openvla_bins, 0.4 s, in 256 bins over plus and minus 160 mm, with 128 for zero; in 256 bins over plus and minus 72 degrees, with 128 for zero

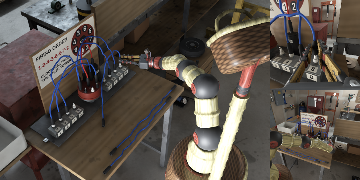R -81 -194 2073, -96 -11 24, 25 -68 69, 16. Base. Camera 1440, 0 -71 -70

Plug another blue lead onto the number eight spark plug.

130 148 144 127 131 125 1 128 128 128
